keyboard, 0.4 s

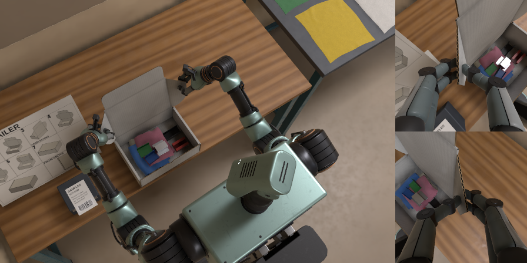R 24 1449 769, -58 80 13, 18 -3 98, 0, tips 0 -7 144, 12 6 147, -12 8 146. L -252 1449 580, 12 81 58, 97 3 -23, 0, tips 0 7 144, 12 -8 147, -12 -5 146. Base. Camera 2476, 6 93 37, 100 -6 0

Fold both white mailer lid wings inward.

R> a4 r1 s1 k1 e7 index 0 -1 -1 L> d4 w7 q8 l1
